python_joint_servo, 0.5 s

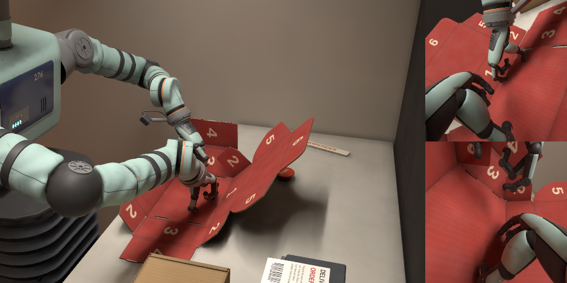R joints 80 23 -81 85 77 -49 29, 476 111 805, 1 1 -100, 38 93 1, 37, tips 12 5 94, 13 73 96, 5 37 62. L joints 28 63 -30 136 65 -83 65, 416 201 860, 2 -2 -100, -92 39 -2, 36, tips 12 -6 94, 12 -72 95, 5 -37 62. Torso joints 213. Base. Camera 783 -839 1467, -26 86 -44, 96 29 0
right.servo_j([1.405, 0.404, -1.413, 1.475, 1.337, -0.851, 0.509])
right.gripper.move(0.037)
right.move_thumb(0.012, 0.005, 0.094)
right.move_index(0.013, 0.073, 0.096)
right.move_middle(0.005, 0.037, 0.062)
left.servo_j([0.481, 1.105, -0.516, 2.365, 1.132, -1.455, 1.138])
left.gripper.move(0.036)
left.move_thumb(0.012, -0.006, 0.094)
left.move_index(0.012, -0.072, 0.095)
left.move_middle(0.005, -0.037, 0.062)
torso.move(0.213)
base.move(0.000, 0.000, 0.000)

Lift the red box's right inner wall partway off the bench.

right.servo_j([1.386, 0.401, -1.410, 1.464, 1.321, -0.822, 0.490])
right.gripper.move(0.029)
right.move_thumb(0.018, 0.014, 0.097)
right.move_middle(0.005, 0.036, 0.061)
left.servo_j([0.384, 0.990, -0.597, 2.252, 0.908, -1.333, 1.037])
left.gripper.move(0.037)
left.move_index(0.012, -0.073, 0.095)
torso.move(0.211)
